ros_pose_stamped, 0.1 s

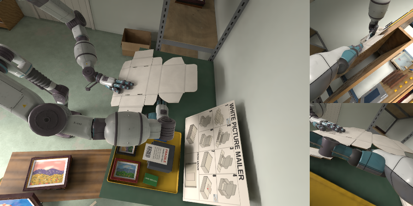R 889 -141 830, -1 13 -99, 1 99 13, 119, tips 154 1 39, 38 177 120, 6 189 126. L 634 40 754, 78 -9 -61, -60 17 -78, 35, tips 73 -128 92, 38 -177 119, 6 -189 126. Base. Camera 818 -557 1692, 4 51 -86, 98 14 12
right_pose: {position: {x: 0.8892, y: -0.1406, z: 0.8297}, orientation: {x: -0.002, y: -0.998, z: -0.067, w: 0.004}}
right_gripper: {position: 0.1190}
right_thumb: {thumb_x: 0.1541, thumb_y: 0.0012, thumb_z: 0.0387}
right_index: {index_x: 0.0377, index_y: 0.1770, index_z: 0.1195}
right_middle: {middle_x: 0.0060, middle_y: 0.1891, middle_z: 0.1255}
left_pose: {position: {x: 0.6336, y: 0.0403, z: 0.7545}, orientation: {x: -0.562, y: 0.701, z: -0.312, w: 0.309}}
left_gripper: {position: 0.0350}
left_thumb: {thumb_x: 0.0733, thumb_y: -0.1277, thumb_z: 0.0919}
left_index: {index_x: 0.0376, index_y: -0.1773, index_z: 0.1190}
left_middle: {middle_x: 0.0064, middle_y: -0.1890, middle_z: 0.1261}
base: {forward: 0.0000, left: 0.0000, turn_left: 0.000}

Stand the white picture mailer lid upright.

right_pose: {position: {x: 0.8915, y: -0.1206, z: 0.8221}, orientation: {x: -0.004, y: -0.996, z: -0.089, w: 0.004}}
right_thumb: {thumb_x: 0.1536, thumb_y: 0.0011, thumb_z: 0.0386}
right_index: {index_x: 0.0378, index_y: 0.1774, index_z: 0.1191}
right_middle: {middle_x: 0.0063, middle_y: 0.1889, middle_z: 0.1258}
left_pose: {position: {x: 0.6333, y: 0.0422, z: 0.7488}, orientation: {x: -0.578, y: 0.709, z: -0.283, w: 0.288}}
left_gripper: {position: 0.0310}
left_thumb: {thumb_x: 0.0737, thumb_y: -0.1268, thumb_z: 0.0929}
left_index: {index_x: 0.0365, index_y: -0.1739, index_z: 0.1233}
left_middle: {middle_x: 0.0062, middle_y: -0.1840, middle_z: 0.1321}
